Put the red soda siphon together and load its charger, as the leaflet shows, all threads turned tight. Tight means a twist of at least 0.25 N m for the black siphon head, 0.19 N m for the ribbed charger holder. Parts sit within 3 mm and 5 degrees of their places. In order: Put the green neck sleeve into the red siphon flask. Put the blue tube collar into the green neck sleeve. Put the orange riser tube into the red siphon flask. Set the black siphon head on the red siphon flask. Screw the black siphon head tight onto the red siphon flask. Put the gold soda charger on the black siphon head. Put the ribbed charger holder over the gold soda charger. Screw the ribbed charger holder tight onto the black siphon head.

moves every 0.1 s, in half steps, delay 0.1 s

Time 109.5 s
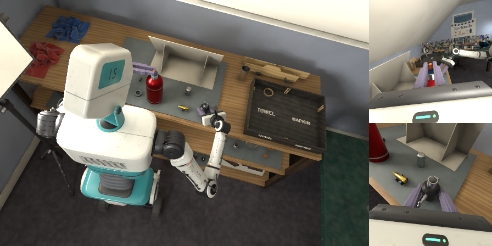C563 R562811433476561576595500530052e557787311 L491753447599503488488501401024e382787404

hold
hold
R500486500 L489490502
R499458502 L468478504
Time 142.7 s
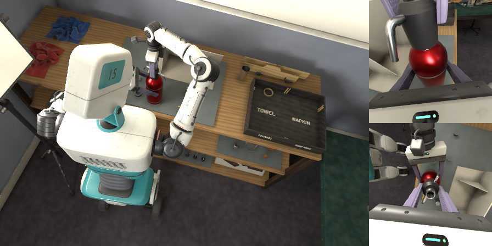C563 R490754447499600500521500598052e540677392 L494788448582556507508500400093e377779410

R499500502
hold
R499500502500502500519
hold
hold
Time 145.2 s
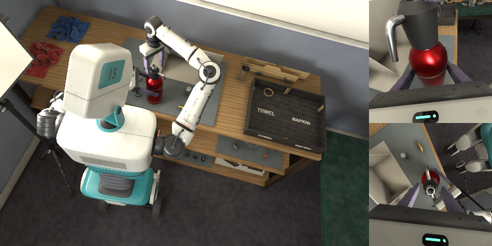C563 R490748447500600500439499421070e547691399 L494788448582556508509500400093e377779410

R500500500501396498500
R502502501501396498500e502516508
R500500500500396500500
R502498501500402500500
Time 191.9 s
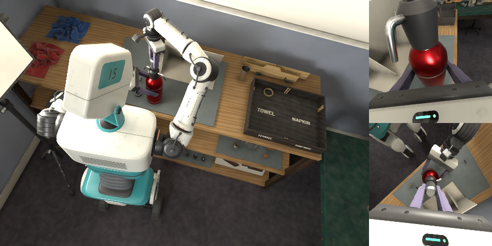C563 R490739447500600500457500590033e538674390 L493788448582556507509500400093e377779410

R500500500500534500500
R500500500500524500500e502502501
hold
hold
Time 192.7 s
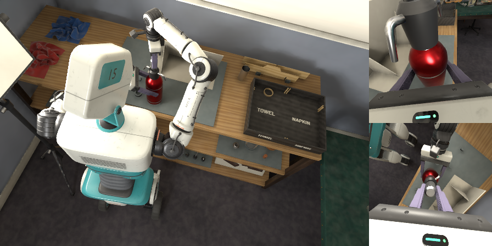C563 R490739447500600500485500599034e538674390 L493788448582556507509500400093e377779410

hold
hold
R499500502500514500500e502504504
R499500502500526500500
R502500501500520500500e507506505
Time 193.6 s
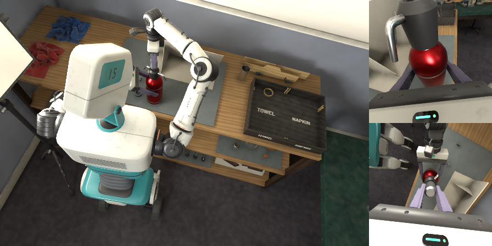C563 R490739447500600500498500600033e539675391 L493788448582556507509500400093e377779410

R502500501500528500500
R499500502502534501500
R499500502502534501500
R499500502500522500500
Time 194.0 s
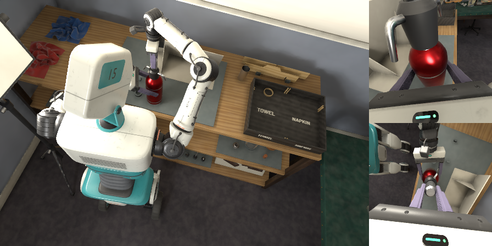C563 R490739447500600500513500599034e538674390 L493788448582556507508500400093e377779410

hold
hold
R501500503500502500523 L500502500500498500535
hold
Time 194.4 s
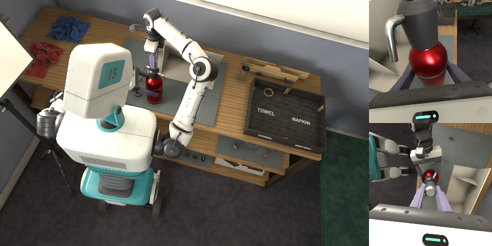C563 R490739447500600500522500597033e538674390 L493788448582556507508500400093e377779410

hold
R500500500 L502500501
hold
hold
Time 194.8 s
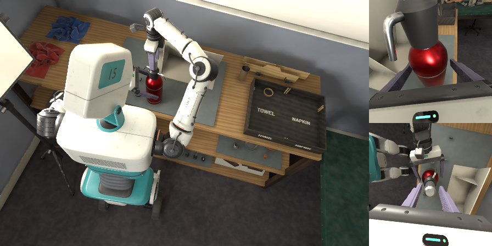C563 R490739448500600500523500597056e538674390 L493789448582556508509500400128e377779410

R504500498 L497498501
R526496494 L478492497
R551490486e537494472 L455486495
R570484468e555490455 L434480493
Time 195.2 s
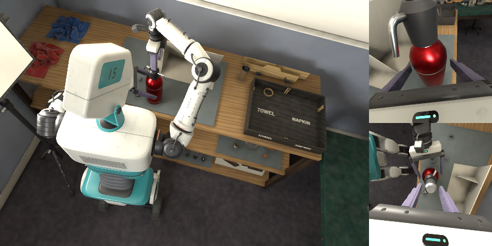C563 R496738446500600500523500597056e542673387 L488787447582556508510500400128e372779409

R578482450e569494443 L420476493
R568486433500500500500e570496437 L418476492
R552492424e562498436 L425480492
R536494437 L443486495
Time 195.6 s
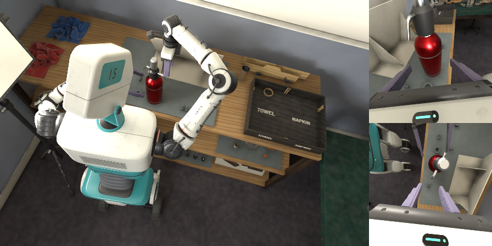C563 R509736435499600501523499597056e554672377 L473783446582556508510500400128e361777405

R521496459 L463492497
R511500481 L483496500
hold
hold
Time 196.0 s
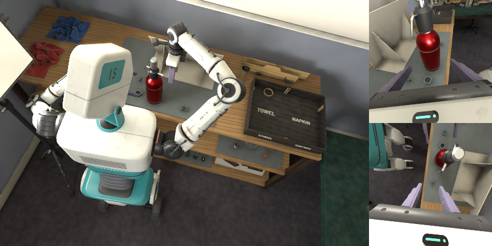C563 R513735427500600501523499597056e561673369 L466781445582556508509500400128e354774401

hold
hold
hold
hold
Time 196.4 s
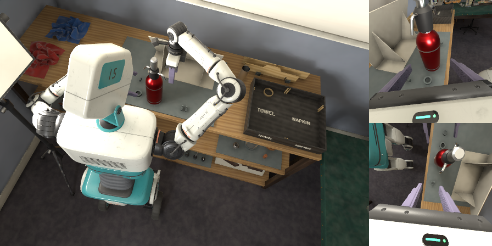C563 R513735427500600500523500597056e561673369 L466781445582556508509500400128e354774402

hold
hold
hold
hold
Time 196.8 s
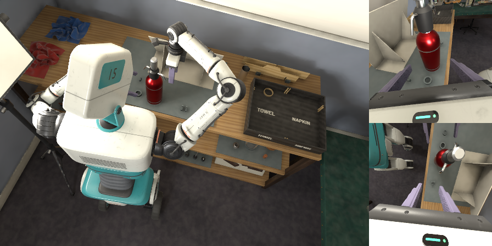C563 R513735427500600500523500597056e561673369 L466781446582556508509500400128e354774402

done
